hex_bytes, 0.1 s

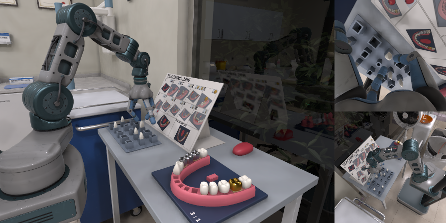R -119 303 885, 0 100 0, 49 -1 -87, 160, tips 0 -126 136, 24 0 158, 0 125 137, -25 0 157. Base. Camera 383, 0 30 96, 100 0 0

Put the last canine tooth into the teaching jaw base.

7FD7EB85B800800800000800800800800800800800800800800800800800800800
